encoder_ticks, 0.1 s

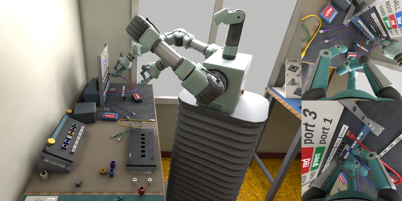R joints 104 18 -118 71 102 -37 -144, 732 -42 162, 57 36 -74, -62 -41 -67, 15, tips 0 27 100, 8 5 147, -9 5 147. L joints 125 10 -116 134 96 -98 -16, 466 51 217, 70 9 -71, 70 9 71, 30, tips 0 -28 102, 18 -11 147, -18 -10 146. Torso joints 373. Base. Camera -113 997 697, 41 -77 -48, -87 -49 5
3228,2251,701,2861,3203,1621,411,15,0,27,100,8,5,147,-9,5,147,3466,2166,725,3572,3138,928,1861,30,0,-28,102,18,-11,147,-18,-10,146,373,0,0,2048

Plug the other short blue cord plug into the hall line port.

3228,2243,698,2854,3193,1625,419,19,0,28,99,-12,4,137,11,3,136,3466,2166,725,3572,3138,928,1861,31,0,-28,101,18,-11,147,-18,-10,146,373,0,0,2048
